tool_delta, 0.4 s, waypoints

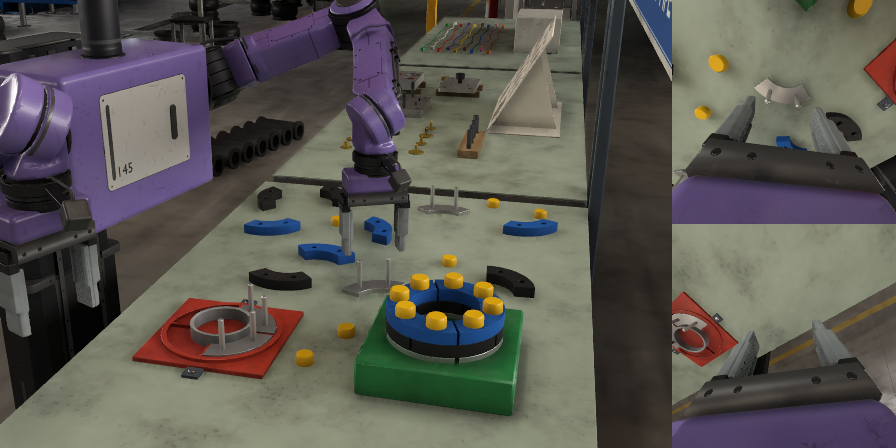R -307 414 817, 0 100 0, -62 0 -79, 76. L 59 513 1236, 0 100 -1, -98 0 -21, 77. Base. Camera 595, 0 36 93, 100 0 0

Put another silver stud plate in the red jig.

R500500500500500500500 L500497540501499501500 B500500500
